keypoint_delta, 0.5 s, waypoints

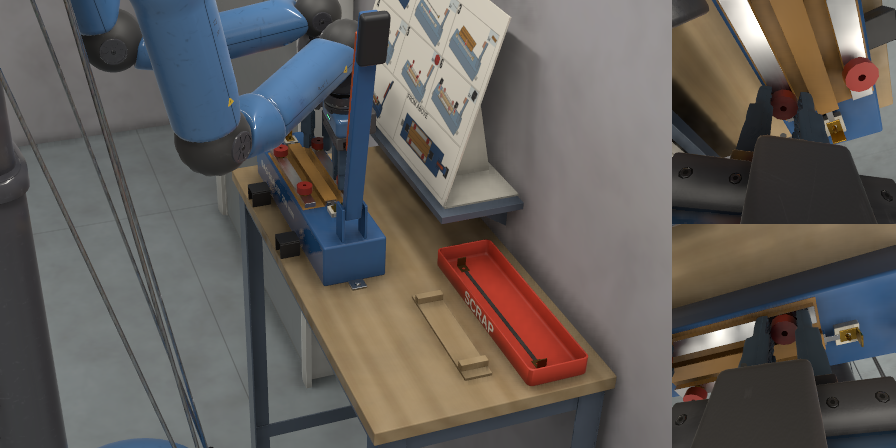R 16 876 1538, 0 100 0, 24 0 -97, 23. L -26 875 1661, 0 100 0, -96 0 28, 23. Base. Camera 974, 0 53 85, 100 0 0

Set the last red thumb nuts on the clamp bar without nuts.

R501500500534501511463500490 L500501499508500536491500464 B500500500
